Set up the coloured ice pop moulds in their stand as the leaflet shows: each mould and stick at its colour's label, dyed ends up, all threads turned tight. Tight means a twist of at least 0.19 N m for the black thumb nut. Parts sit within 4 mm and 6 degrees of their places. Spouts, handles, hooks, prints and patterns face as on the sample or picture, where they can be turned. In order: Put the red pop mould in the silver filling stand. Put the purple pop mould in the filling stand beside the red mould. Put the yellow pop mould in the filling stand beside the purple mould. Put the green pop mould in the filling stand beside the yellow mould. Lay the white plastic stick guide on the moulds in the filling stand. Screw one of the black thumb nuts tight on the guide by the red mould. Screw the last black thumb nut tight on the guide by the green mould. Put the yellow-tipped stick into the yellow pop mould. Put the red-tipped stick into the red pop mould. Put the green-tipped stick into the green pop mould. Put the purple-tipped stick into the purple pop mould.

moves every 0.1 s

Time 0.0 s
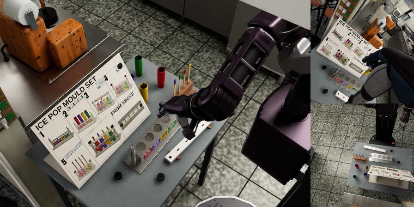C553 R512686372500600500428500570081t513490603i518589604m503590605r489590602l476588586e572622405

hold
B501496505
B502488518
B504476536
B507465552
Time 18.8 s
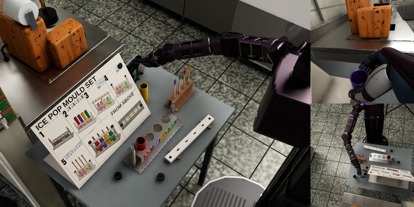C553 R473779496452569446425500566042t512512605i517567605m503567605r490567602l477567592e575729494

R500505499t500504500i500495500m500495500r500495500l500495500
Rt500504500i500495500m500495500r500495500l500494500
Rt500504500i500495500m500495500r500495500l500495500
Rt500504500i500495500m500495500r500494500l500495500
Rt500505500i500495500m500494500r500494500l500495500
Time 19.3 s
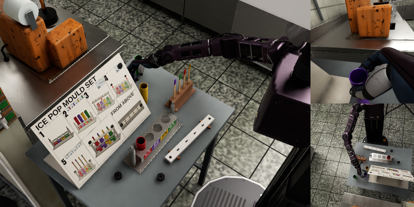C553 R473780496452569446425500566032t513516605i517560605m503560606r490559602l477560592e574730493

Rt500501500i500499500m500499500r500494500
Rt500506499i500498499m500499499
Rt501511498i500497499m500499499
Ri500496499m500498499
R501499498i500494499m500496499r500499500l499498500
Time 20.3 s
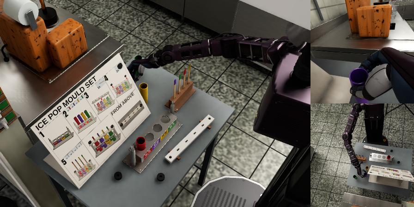C553 R473780495452569446425500566030t513517604i518560605m504560606r490554603l476555592e574730493

R501476499
R502462498500499500500
R505454497500498499500e512480518
R509448497e515478520
R513448496500498500500e518478520
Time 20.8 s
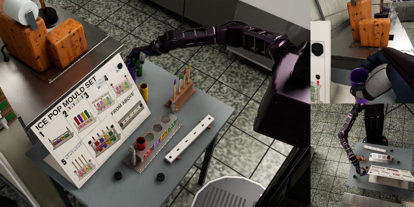C553 R475759495453570446424500565030t513517604i518560605m504560606r490554603l476555592e580722501

R519449493
R524452489500498500500
R530458482500498500500
R533467475500498500500
R533478464500498500500
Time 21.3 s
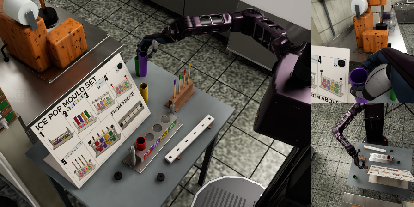C553 R489738488454570445423500564030t513517604i518560605m504560606r490554603l476555592e592714509

R529488456499497500500
R521497449499497500500
R513504446
R506509444500498500500e486517490
R501512446500498500500
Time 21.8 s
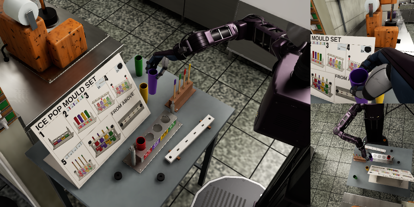C553 R497739462456570443421500561030t513517604i518560605m504560606r490554603l476555592e594719508

R499515447500498500500
R497518448500498500500
R496521449500498500500
R496523450500498500500
R496525454500498500500e482524472
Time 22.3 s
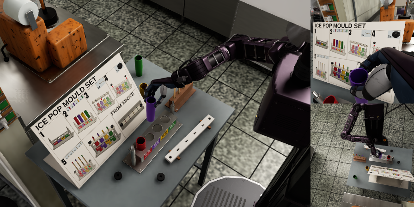C553 R495749436458569442419500558030t513517604i518560605m504560606r490554603l476555592e582733495

R496527458e486521473
R498524468500499500500
R499519478
R500510489
hold
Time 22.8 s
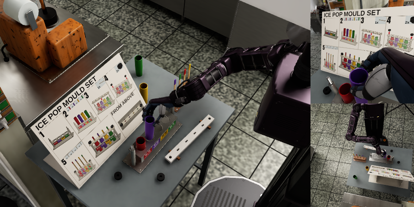C553 R494758425458569441418500558030t513517604i518560605m504560606r490554603l476555592e578741485

R500500499
hold
hold
Rt501510498i500495499
hold
R500500499
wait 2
R499504499503500499500
R498509500505500498500
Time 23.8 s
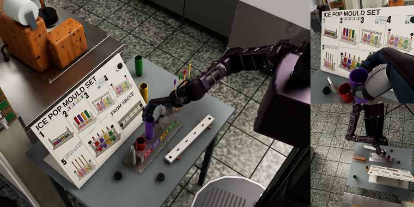C553 R494759425459570442418499557030t513517604i518560605m504560606r490554603l476555592e578741485

R499516500
R500521499502500499500
R500526499501500500500
R500528499e507508495
R500527499e506507496
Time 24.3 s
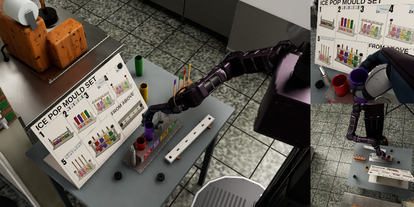C553 R494770425460573445418498557030t513517604i518560605m504560606r490554603l476555592e580744483

R501524499
R500518499
R500514499
R500508498
hold
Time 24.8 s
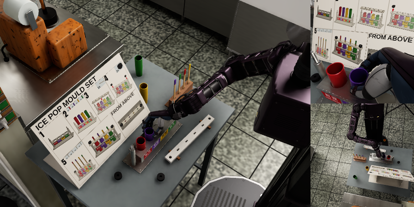C553 R494779425460573445418498557030t513517604i518560605m504560606r490554602l476555592e582747481

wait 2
Rt500505499i500497499m500498499
Rt499500500i500499500m500499500
Rt500498500i500502500m500502500r500502500l500502500
Rt500496500i500504500m500504500r500505500l500505500
Rt500493500i500509500m500509500r500514500l499514500
Ri500507500r500514500l500512500
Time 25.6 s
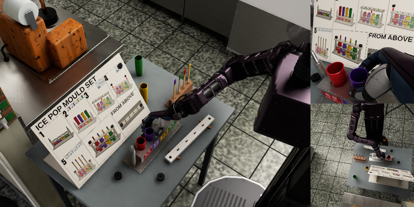C553 R494779425460573445418498557038t513513604i518564605m504564606r490559603l476561592e582747480

Rt500496500m500505500l501508500
Rr500504499l501504500
hold
Rt499500500
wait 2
R500490499t500501500
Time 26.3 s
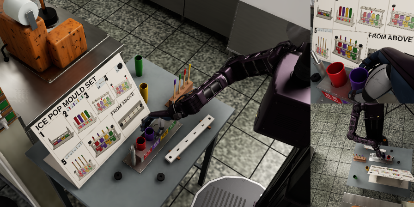C553 R494779425460573445418498557047t512509604i518569605m504569606r490569602l477571592e582747480

R500479501t500499500i500502500m500502500r500502500l500502500
R499469510
R498466521501499499500e495478523
R498468534e499472530
R498474543502500498500e505470532
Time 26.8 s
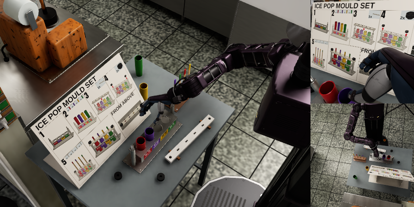C553 R493764436461574445418499557049t512509604i518570605m504571606r489571602l477573592e581739489

R498482548502500498500e511472530
R498487550e514473527
R499493551501499499500
R499496553502500498500
R499502553502500498500
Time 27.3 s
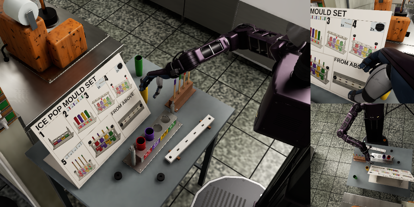C553 R492759462464577447417500557049t512509604i518570605m504571606r489571602l477573592e587726502

R498506552
R498512548502500499500
R497515544502500499500
R498519532e499491504
R498517518501500499500e497496501
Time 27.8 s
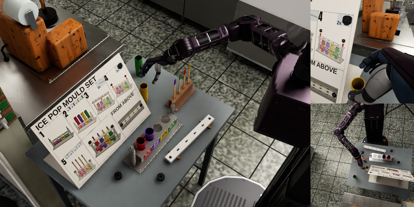C553 R491767484465578448417500556049t512509604i518570605m504571606r489571602l477573592e591719507

R500511507
hold
hold
hold
R500500498
R497503497
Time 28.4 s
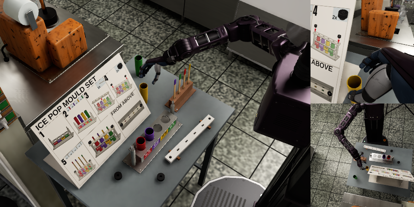C553 R491769485466579449417500556049t512509604i518570605m504571606r489571602l477573592e590719507

R492508494
R489515493
R491521494
R495521497t500505500i500495500m500495500r500495500l500495500
R499518498
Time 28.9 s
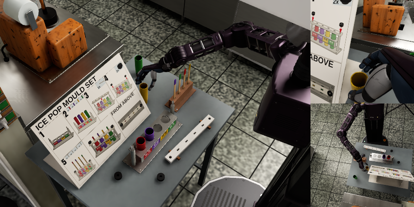C553 R487777483466579449417501556048t512509604i518570605m504570606r489570602l477572592e586723503

R500512499t500505500i500495500m500495500r500495500
Rt500504500i500495500m500494500r500495500l500496500
R500501499t500504500i500495500m500494500r500495500l500496500
Rt500504500i500495500m500494500l500496500
Rt500504500i500495500m500494500r500496500l500496500
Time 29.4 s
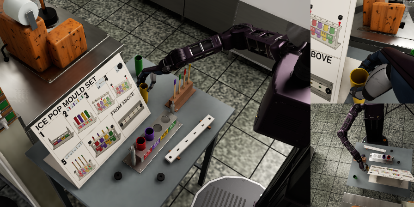C553 R487780483466579449417500556033t513516605i518561605m504561606r490562602l477564592e585725502

Rt500499500i500495500m500499499r500496500l500496500
Rt500502500i499500500m500499499r500493500l500493500
R501498499t501507499i499499500m500498499
R503489498t501512498i500498499m500497499
R506479496500499500500t501510498i500496499
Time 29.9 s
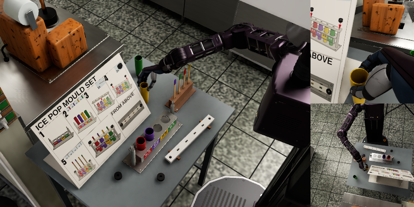C553 R488779483466579449417500556031t513517604i517560606m504560605r490555602l477557592e586725502

R514469489500494500500i500494499m500495499r500499500l500499500
R522464481500489500500t500508499
R524462472500484500500
R522465464500482500500i500495499e508475512
R517469456500481500500e500478508
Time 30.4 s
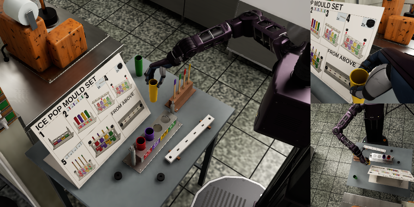C553 R497762473476579443408500539030t513517605i518559605m504559605r490554602l477556592e592715509

R512474451500481500500
R507480447500480500500
R504486444500480500500
R502497444500481500500
R501506449500483500500
